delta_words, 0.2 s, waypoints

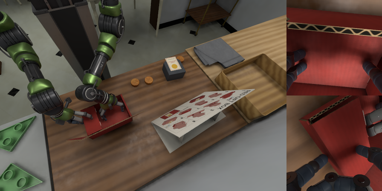R -287 663 193, 50 87 -3, 87 -50 7, 13, tips 0 -19 146, 12 43 146, -12 -22 98. L -150 715 256, 7 98 -20, 90 3 44, 92, tips 0 56 145, 12 -54 146, -12 -53 147. Base. Camera 736, 3 88 47, 100 -3 0

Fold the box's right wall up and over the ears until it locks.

R right 2 down 2 near 2 tipleft 1 close 3t500500500i500494502m500500500 L up 38 away 1 tipaway 0 close 2t500499501i500501501m500500500 B500500500
